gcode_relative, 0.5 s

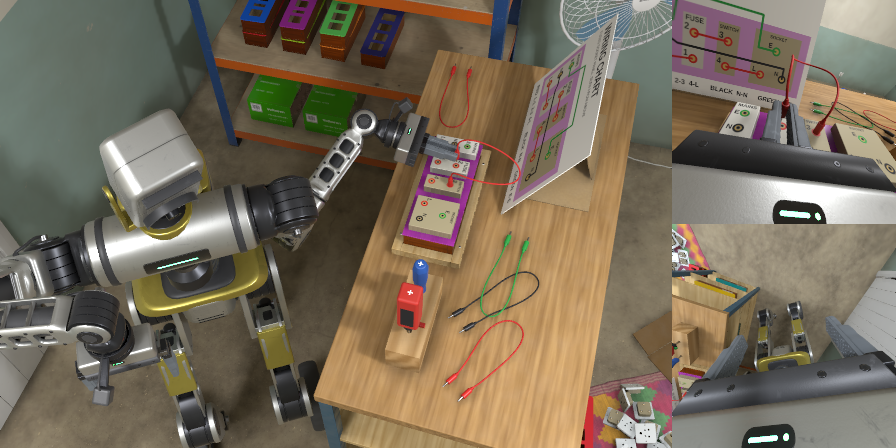R 330 -91 348, 0 0 -100, 0 -100 0, 110. L -127 611 115, 53 82 -19, 84 -54 0, 9. Base. Camera 930 169 1505, -56 9 -82, 25 96 -7

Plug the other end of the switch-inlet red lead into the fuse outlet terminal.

T2 G91 G1 X2.6 Y-1.4 Z-7.8 A0.0 B0.0 C0.0 S0.3
